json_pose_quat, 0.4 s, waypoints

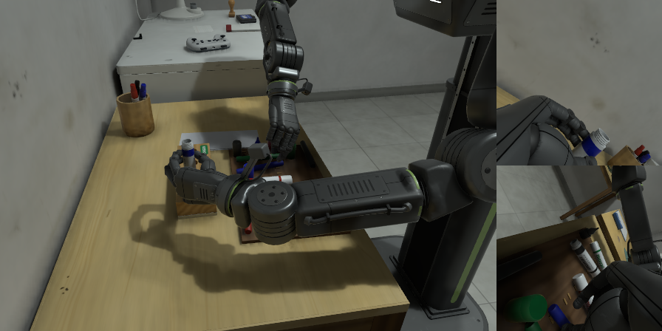R 391 21 793, 34 5 -94, -14 99 0, 11, tips 13 23 105, 13 56 105, 5 37 63, -8 34 55, -18 33 50. L 576 129 867, 11 -99 -4, -99 -11 0, 16, tips 13 -25 105, 20 -53 105, 6 -54 105, -9 -36 47, -18 -35 42. Base. Camera 555 682 1195, -13 -83 -54, -99 16 -1
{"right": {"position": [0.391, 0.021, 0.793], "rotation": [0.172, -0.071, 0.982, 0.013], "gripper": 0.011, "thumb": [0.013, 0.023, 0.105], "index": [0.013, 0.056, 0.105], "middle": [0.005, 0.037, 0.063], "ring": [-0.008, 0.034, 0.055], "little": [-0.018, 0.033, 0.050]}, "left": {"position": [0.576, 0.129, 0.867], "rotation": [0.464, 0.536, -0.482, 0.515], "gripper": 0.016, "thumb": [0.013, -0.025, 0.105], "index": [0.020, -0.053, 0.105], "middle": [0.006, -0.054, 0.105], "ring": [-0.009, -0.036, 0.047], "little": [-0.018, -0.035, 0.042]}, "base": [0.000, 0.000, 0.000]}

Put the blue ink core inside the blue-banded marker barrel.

{"right": {"position": [0.392, 0.021, 0.772], "rotation": [0.172, -0.071, 0.982, 0.014], "thumb": [0.013, 0.022, 0.105], "index": [0.013, 0.056, 0.106]}, "left": {"position": [0.575, 0.129, 0.865], "rotation": [0.469, 0.535, -0.476, 0.516], "gripper": 0.001, "thumb": [0.014, -0.036, 0.102], "index": [0.019, -0.047, 0.104], "middle": [0.005, -0.049, 0.104]}}
